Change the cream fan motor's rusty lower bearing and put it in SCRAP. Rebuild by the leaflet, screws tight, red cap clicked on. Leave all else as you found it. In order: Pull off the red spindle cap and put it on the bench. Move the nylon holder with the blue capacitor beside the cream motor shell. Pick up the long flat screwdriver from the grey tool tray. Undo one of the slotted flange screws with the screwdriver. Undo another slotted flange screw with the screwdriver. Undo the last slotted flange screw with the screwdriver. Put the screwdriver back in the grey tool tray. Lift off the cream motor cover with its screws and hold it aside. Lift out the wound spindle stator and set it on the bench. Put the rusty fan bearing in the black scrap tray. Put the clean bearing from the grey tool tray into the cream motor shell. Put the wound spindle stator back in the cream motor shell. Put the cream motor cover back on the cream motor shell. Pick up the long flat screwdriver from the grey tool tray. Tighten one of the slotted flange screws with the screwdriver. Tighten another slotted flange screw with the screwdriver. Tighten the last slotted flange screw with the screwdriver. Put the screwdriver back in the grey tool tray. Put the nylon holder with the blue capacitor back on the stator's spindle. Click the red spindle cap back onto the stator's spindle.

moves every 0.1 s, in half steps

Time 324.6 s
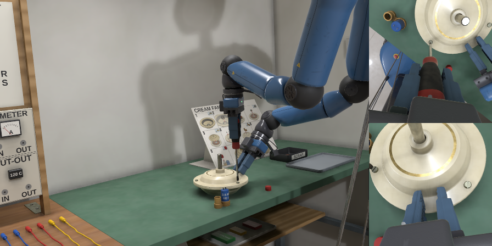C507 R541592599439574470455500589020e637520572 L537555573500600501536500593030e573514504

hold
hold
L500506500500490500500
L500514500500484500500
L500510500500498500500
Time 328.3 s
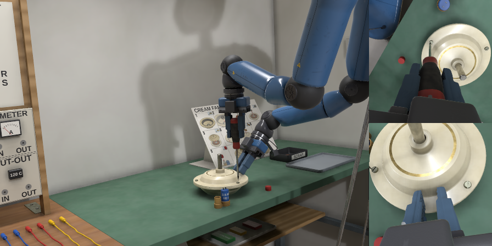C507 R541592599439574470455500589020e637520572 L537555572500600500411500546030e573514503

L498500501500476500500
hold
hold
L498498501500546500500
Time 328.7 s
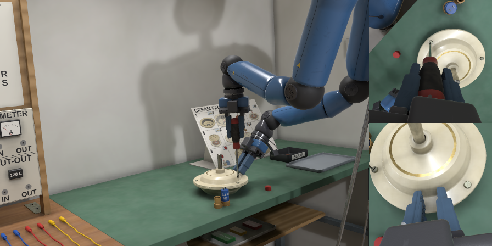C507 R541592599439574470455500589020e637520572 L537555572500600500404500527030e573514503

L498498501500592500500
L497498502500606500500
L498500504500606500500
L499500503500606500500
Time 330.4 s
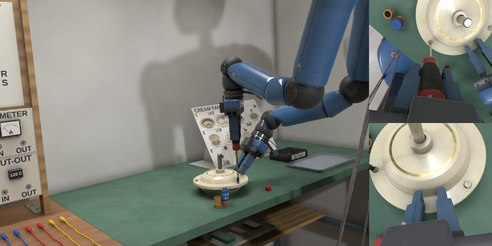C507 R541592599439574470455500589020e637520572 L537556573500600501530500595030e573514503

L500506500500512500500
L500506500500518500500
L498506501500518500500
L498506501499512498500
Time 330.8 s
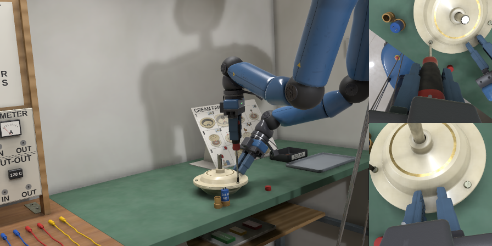C507 R541592599439574470455500590019e637520572 L537556573500600500540500592030e573514504

hold
L500506500500502500500
hold
L500506500500508500500
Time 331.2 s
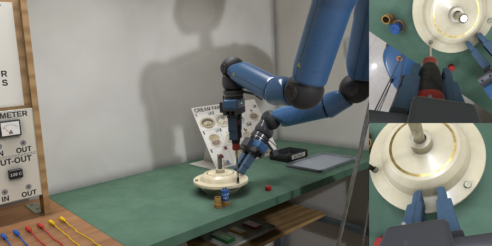C507 R541592599439574470455500590019e637520572 L537556573500600500542500591030e573514504

L500506500500544500500
L500508500500582500500
L500508500500600500500
L501508502500604500500
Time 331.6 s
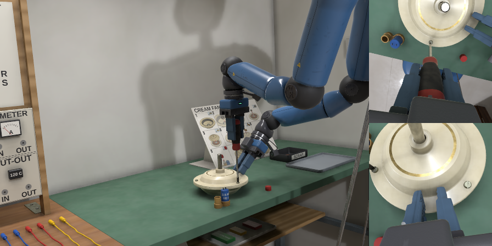C507 R541592599439574470455500590019e637520572 L537556573500600500581500558030e573514504

L501508502500604500500
L501508502500604500500
L501508502500604500500
L502510499500604500500
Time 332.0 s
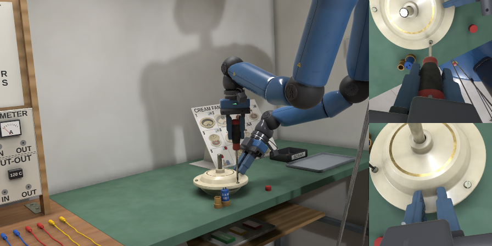C507 R541592599439574470455500590019e637520572 L537556573499600500600501494030e573514504

L502510499502606499500
L502510499501602497500
L500510500499582498500
L500510500499564498500
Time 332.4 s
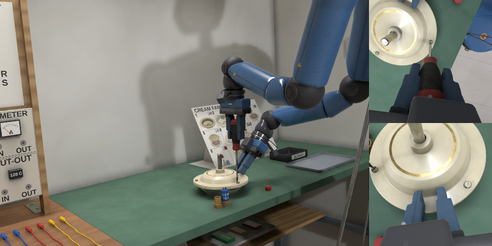C507 R541592599439574470455500590019e637520572 L537556573499600500569501428030e573514504

L502510499501556497500
L502510499501554497500
L502510499499552498500
L502510499499552498500
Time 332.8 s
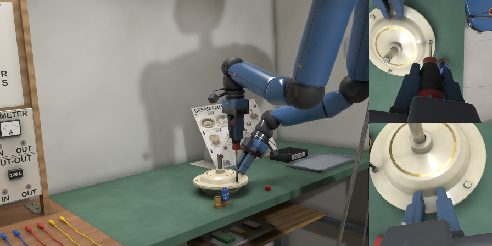C507 R541592599439574470455500590019e637520572 L537556573499600500529501404030e573515503

L501510497499554498500
L501510497499554498500
L501510497499552498500
L501510497499552498500
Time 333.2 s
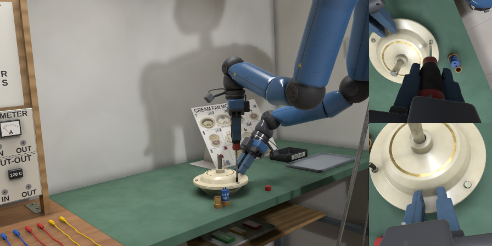C507 R541592599439574470455500590019e637520572 L537556573499600501490501400030e573515503

L501510497499552498500
L501510497499552498500
L501510497496554498500
L499510498496554498500
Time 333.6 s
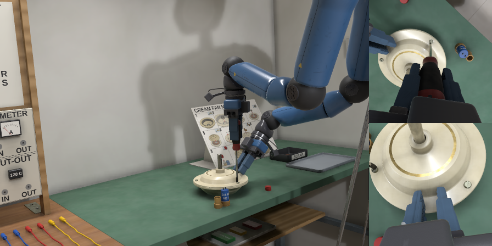C507 R541592599439574470455500590019e637520572 L537556572499600501453501412030e573515503

L501510497496552498500
L499510496499548498500
L499510496499530498500
L501510497496512498500
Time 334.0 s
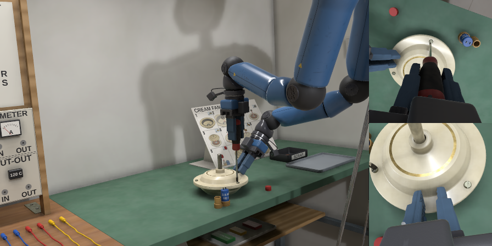C507 R541592599439574470455500590019e637520572 L537556572499600502428501431030e573515502

hold
hold
L501504497
L501498497
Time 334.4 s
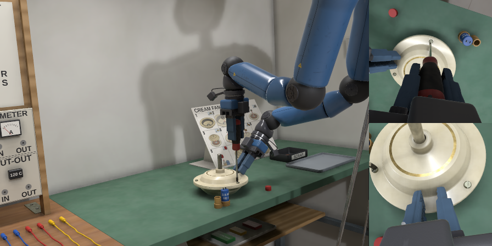C507 R541592599439574470455500590020e637520572 L537556572499600501427500432030e573515503

L501492497497496499500
L498488501500484500500
L501490502500446500500
L501496502500406500500
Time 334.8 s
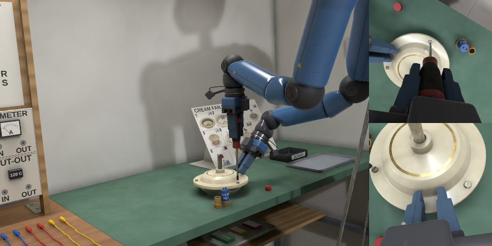C507 R541592599439574470455500590020e637520572 L538554572500600500450500414030e573515503

L501500502500388500500
L499500503500384500500
L499500503500384500500
L499500503500384500500
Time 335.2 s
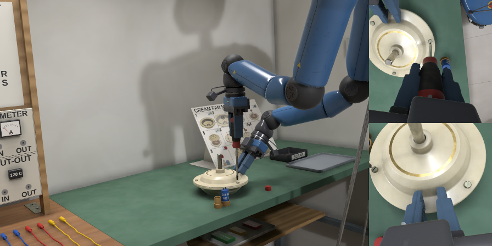C507 R541592599439574470455500590020e637520572 L538554572499600500534500406030e573514503

L499500503500384500500
L499500503502384499500
L499500503502384499500
L497502502499384498500
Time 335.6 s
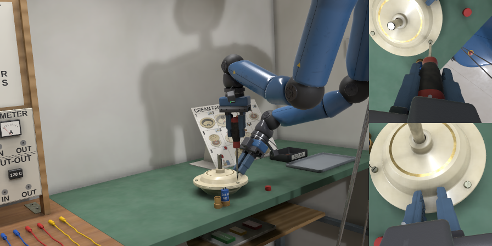C507 R541592599439574470455500590020e637520572 L538554573500600500594500467030e573514504

L497502502499384498500
L498502501500384500500
L497502499500384500500
L497502499500384500500
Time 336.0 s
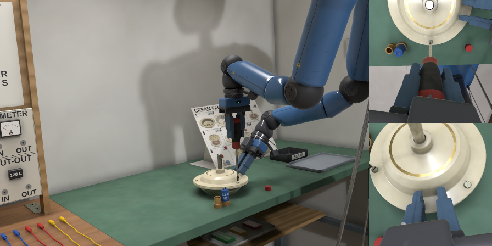C507 R541592599439574470455500589020e637520572 L537555573500600500591500542030e573514504

L497502499500384500500
L497500499500392500500
L498500501502432499500
L498500501502476499500
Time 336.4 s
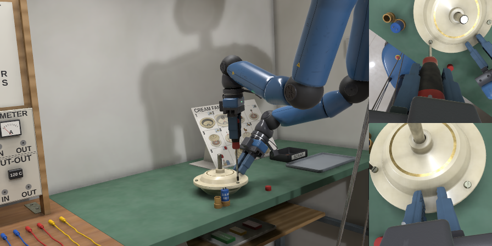C507 R541592599439574470455500589020e637520572 L537555573500600500539500592030e573514504

L500500500500496500500
L500500500
hold
L498502501500506500500
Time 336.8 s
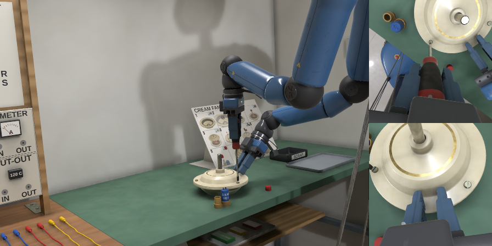C507 R541592599439574470455500589020e637520572 L537555573500600501538500592030e573514504

L498504501500510500500
L498506501500508500500
L498510501
L500508500500502500500
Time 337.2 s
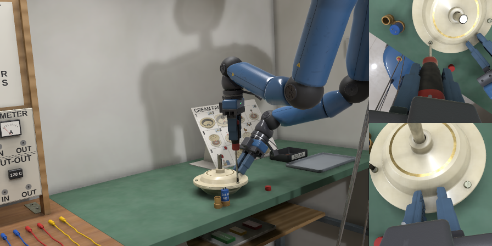C507 R541592599439574470455500589020e637520572 L537556573500600501543500590030e573514504

L500510500500504500500
L500510500500508500500
L498510501500512500500
hold
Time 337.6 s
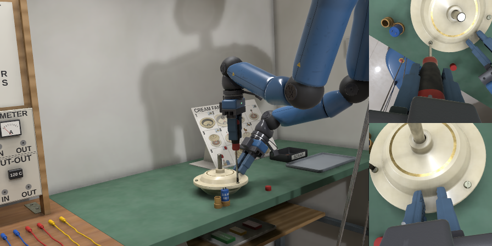C507 R541592599439574470455499590019e636520572 L537556573500600500548500588030e573514504

hold
hold
L500506500500498500500
L500504500500494500500
L499504503500492500500
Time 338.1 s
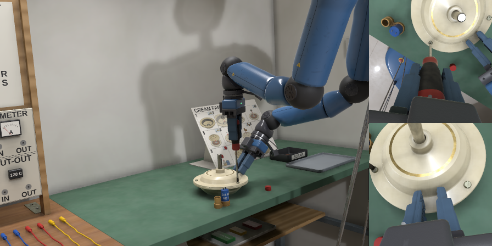C507 R541592599439574470455500590020e637520572 L537556573500600500547500589030e573514504

L499502503500494500500
hold
L499502503
L499504503
L500506500
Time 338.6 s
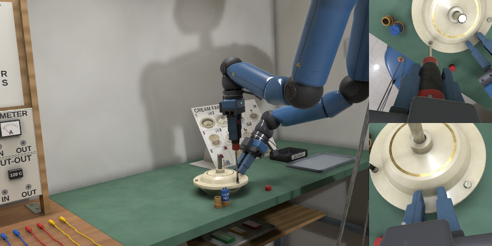C507 R541592599439574470455500590019e637520572 L537556573500600500544500590030e573514504

L500508500502504499500
L499510498502506499500
hold
L500510500500502500500
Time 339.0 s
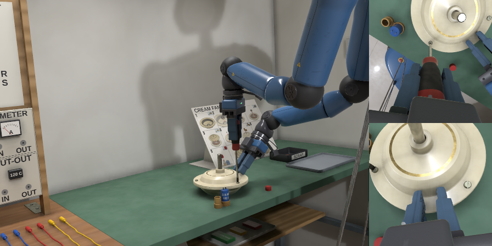C507 R541592599439574470455500590019e637520572 L537556573500600500546500589030e573514504

hold
hold
L497500499500496500500
L498494501500494500500
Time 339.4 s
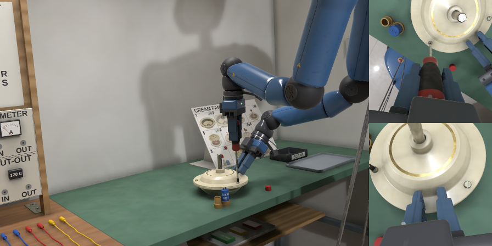C507 R541592599439574470455500590020e637520572 L537556573500600501545500589030e573514504

L498494501
hold
L500500500
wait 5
L501502502
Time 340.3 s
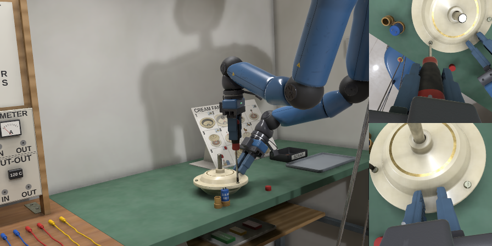C507 R541592599439574470455500590020e637520572 L537556573500600500545500590030e573514504

L501504502
L498504501
L498504501
L498504501500502500500
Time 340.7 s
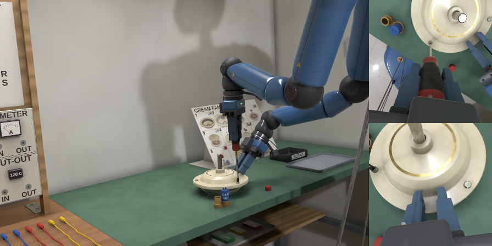C507 R541592599439574470455500590020e637520572 L537556573500600500545500590030e573514504

L498506501500506500500
hold
hold
L500508500500522500500
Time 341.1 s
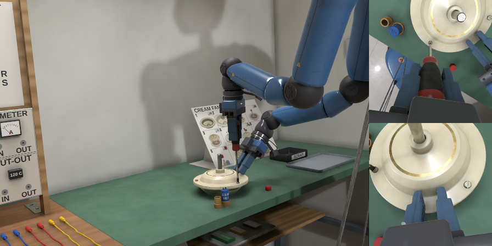C507 R541592599439574470455500590020e637520572 L537556573500600500549500587030e573514504

L501508502500544500500
L501510502500550500500
L501510502500554500500
R498500501500500500500 L498500501500488500500
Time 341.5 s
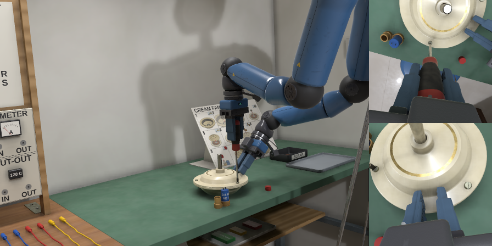C507 R541592599439574470455500589020e637520572 L537556573499600500571500570030e573514504

hold
hold
hold
hold
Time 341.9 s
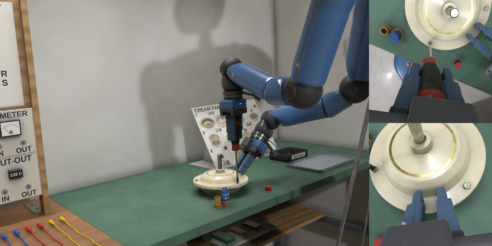C507 R541592599439574470455500590019e637520572 L537556573500600500561500579030e573514504

L500492500
L500486500
hold
hold
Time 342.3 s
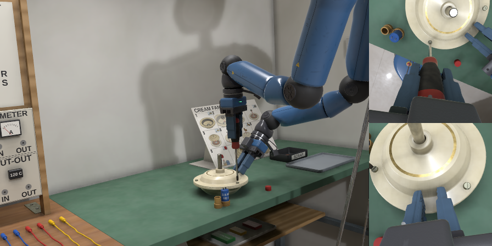C507 R541592599439574470455500590020e637520572 L537555573500600500561500579030e573514504

hold
R500480500 L504480514500504500500
R505456504498500504530 L511462536500512500500
R520436516488500522500 L524460570500526500500
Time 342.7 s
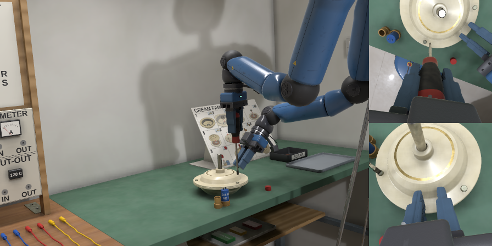C507 R541587599439573470455500590019e638520571 L538551577500600500564500577030e572513508

R535424528478500540500 L534470597500536500500
R543416537473498551500 L540486612500540500500
R548414540472498556500 L539502611502540499500
R549414542472500556500 L530512590502532499500
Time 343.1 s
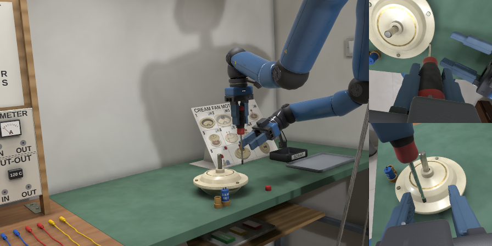C507 R552567608417536458455500589049e643521569 L546548602500600500585500552030e571503525

R547420539474500552500 L520512561502522499500
R536436529481498541500 L510506530503512501500
R523454516487498528500
R497476499491500515500
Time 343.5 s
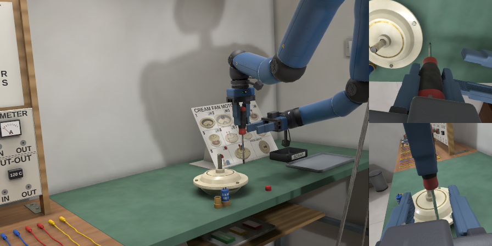C507 R558555613411507455454500589049e643520573 L548549608500600501589500546030e571498532

R474492486
R461498480
R455500479
R458502480
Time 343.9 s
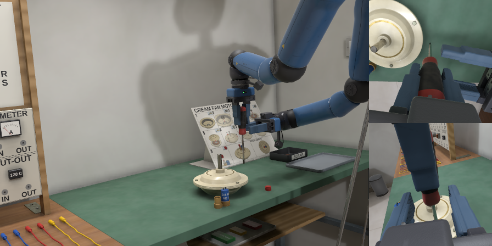C507 R549555609411506454454500589049e642520573 L548549608500600501589500546030e571498531

R467500483500500500460
R483498489500500500460
R496500498500500500460
R502500499
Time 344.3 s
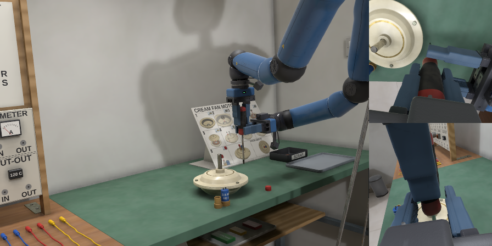C507 R546555607411506454454500589033e641520573 L548549608500600501589500546030e571498531

R502500499500500500460
R500500500
hold
hold
L500500500499500498520
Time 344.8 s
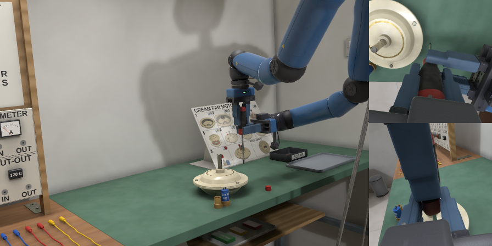C507 R546555607411506454454501589027e641520573 L548549608500600501589500546030e571498531

hold
L502498499500500500500
hold
hold
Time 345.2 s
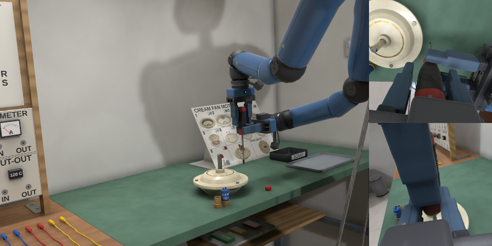C507 R546555607411506454454500589027e641520573 L548549608500600501589500546050e571498531

hold
L500486500
L500460500
L500430500
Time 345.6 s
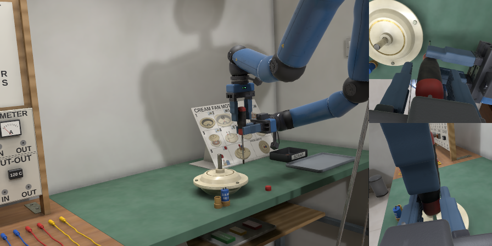C507 R546555607411506454454500589027e641520573 L548543608500600501589500546050e571497532

L500406500
L489412483508512505490
L469444453521536510500
R513504506504500495500 L453478421524556515500
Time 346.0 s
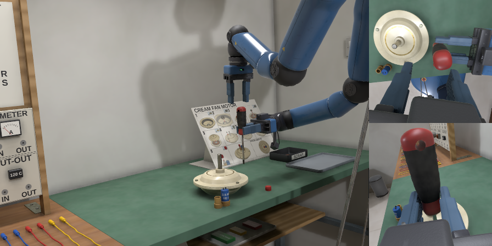C507 R547555608411506454454500589027e641520573 L544528602496599511596500529048e570500528

R536514515512498485500 L446500402518566517500
R564528525519496474500 L444522396505570516500
R590540539524496463500 L448546398494568513500
R607546550525496458500 L454568408483560506500
